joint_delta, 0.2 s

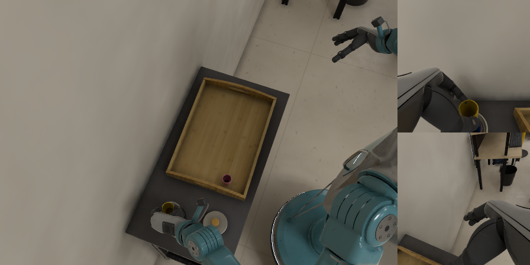R joints 8 18 -13 143 10 -101 105, 411 -169 278, 43 66 -62, 52 -74 -42, 96, tips 15 -12 123, 21 106 124, 4 106 125. L joints -35 49 22 111 -153 37 -98, 378 500 145, 45 -33 -83, -59 -81 0, 18, tips 15 -23 124, 15 -67 125, 7 -44 63. Torso joints 404. Base. Camera 91 559 1284, 34 -22 -92, -62 -78 -4

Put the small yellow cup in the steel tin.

L509494487487493491498485t501489497i502510497m500500500 B500500500
